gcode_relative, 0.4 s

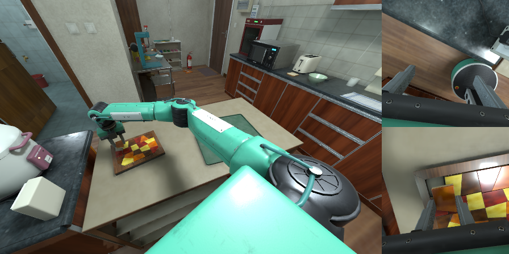R 721 -15 892, 0 -1 -100, -13 -99 1, 37. L 498 465 1056, 0 0 -100, 0 -100 0, 110. Base. Head -38 42. Camera 122 -48 1428, 59 -45 -67, -61 -79 0

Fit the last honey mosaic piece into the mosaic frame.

T1 G91 G1 X10.4 Y13.4 Z-14.9 A0.2 B0.3 C-1.0 S0.0
T2 G91 G1 X-0.1 Y-0.3 Z0.2
